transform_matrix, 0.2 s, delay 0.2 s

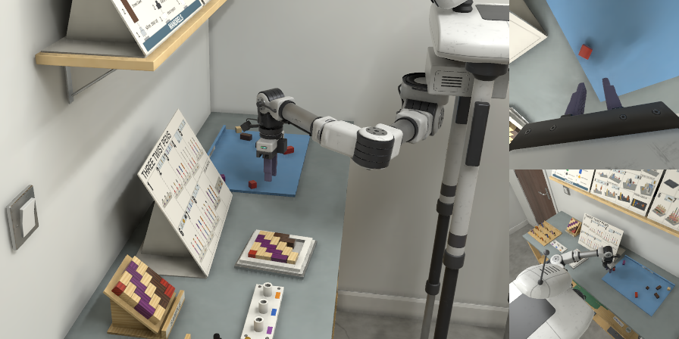R 656 116 920, -1 1 -100, -18 -98 -1, 31. Base. Camera 394 1886 1780, 16 -89 -43, -98 -18 1
matrix: 0.983 -0.183 -0.014 0.656 -0.183 -0.983 0.008 0.116 -0.015 -0.006 -1.000 0.920; gripper: 0.031
base: 0.000 0.000 0.000

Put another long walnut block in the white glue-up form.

matrix: 0.976 -0.216 -0.006 0.697 -0.216 -0.976 0.003 -0.001 -0.006 -0.001 -1.000 0.920
